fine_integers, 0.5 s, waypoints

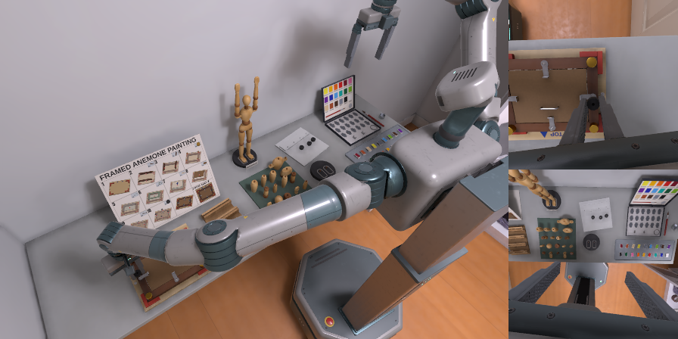R 442 -22 601, 0 0 -100, 0 -100 0, 128. L 298 908 81, 0 0 -100, -24 97 0, 23. Base. Camera -229 780 1132, 56 -33 -76, -46 -89 5
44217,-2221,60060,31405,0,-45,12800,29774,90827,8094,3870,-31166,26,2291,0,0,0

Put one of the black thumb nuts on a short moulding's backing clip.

44200,-2223,60064,31404,0,-47,12800,29780,90819,5219,3862,-31176,-17,22,9,-7,-1
